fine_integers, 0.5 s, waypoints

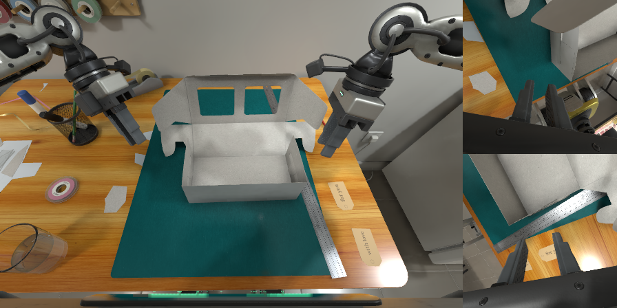R 368 -199 889, -25 18 -95, 93 -21 -29, 36. L 384 204 893, -40 -39 -83, -29 -81 52, 18. Base. Head 0 54. Camera 112 0 1215, 58 0 -81, 0 -100 0
36835,-19922,88932,-22288,-17493,1269,3600,38411,20350,89258,25593,-5353,-4422,1800,0,0,0,-16,9505

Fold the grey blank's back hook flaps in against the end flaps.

45948,-26846,86891,-21065,-12345,-350,3600,45921,24197,86134,21866,-8069,-499,3600,10,-10,-2,-13,9504
